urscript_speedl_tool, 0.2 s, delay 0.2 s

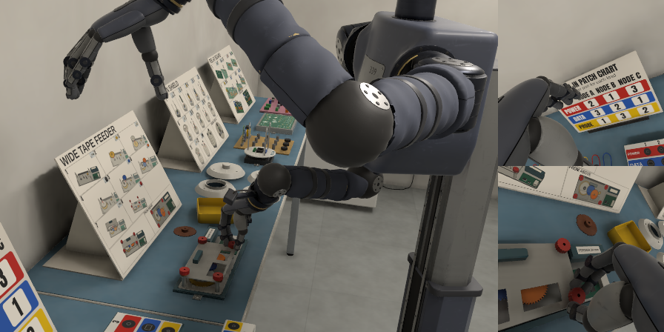R 10 650 1224, 0 100 0, -62 0 79, 14, tips 15 33 124, 24 62 125, 6 62 124, -10 43 56, -22 42 51. L -168 196 800, 0 100 0, 99 0 10, 96, tips 15 12 123, 21 -106 124, 4 -106 125, -13 -107 122, -28 -104 102. Base. Camera 699, 3 35 94, 100 -7 0

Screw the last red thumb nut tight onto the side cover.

speedl(in_tool([0.002, 0.000, -0.002, 0.00, 0.01, -0.16]), a=5) # right
rq_move(220) # right
set_thumb([-0.005, -0.046, 0.010]) # right
set_index([0.004, 0.021, 0.006]) # right
set_middle([0.000, 0.025, 0.005]) # right
set_ring([0.000, 0.000, 0.000]) # right
set_little([0.000, 0.000, 0.000]) # right
speedl(in_tool([0.000, 0.000, 0.000, 0.00, 0.00, 0.00]), a=5) # left
rq_move(0) # left
set_thumb([0.000, 0.000, 0.000]) # left
set_index([0.000, 0.000, 0.000]) # left
set_middle([0.000, 0.000, 0.000]) # left
set_ring([0.000, 0.000, 0.000]) # left
set_little([0.000, 0.000, 0.000]) # left
set_base([0.000, 0.000, 0.00])
